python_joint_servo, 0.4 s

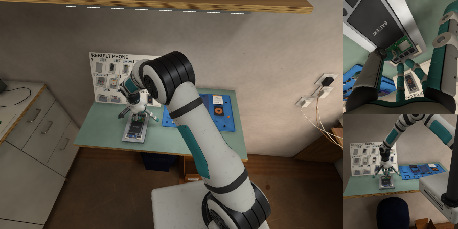R joints -26 47 89 -11 37 50, 634 254 42, 16 -5 -99, 95 -26 17, 24, tips 0 -20 146, 110 -36 132, 12 16 146, -12 16 147, -110 -35 132. Torso joints 818. Base. Camera 16 176 817, 60 -11 -79, -17 -99 0
arm.servo_j([-0.461, 0.823, 1.556, -0.190, 0.643, 0.869])
arm.gripper.move(0.024)
arm.move_thumb(0.000, -0.020, 0.146)
arm.move_index(0.110, -0.036, 0.132)
arm.move_middle(0.012, 0.016, 0.146)
arm.move_ring(-0.012, 0.016, 0.147)
arm.move_little(-0.110, -0.035, 0.132)
torso.move(0.818)
base.move(0.000, 0.000, 0.000)

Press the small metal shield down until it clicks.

arm.servo_j([-0.463, 0.837, 1.557, -0.208, 0.624, 0.888])
arm.move_index(0.113, -0.037, 0.129)
arm.move_middle(0.011, 0.016, 0.146)
arm.move_little(-0.114, -0.037, 0.128)
base.move(0.000, 0.000, 0.001)
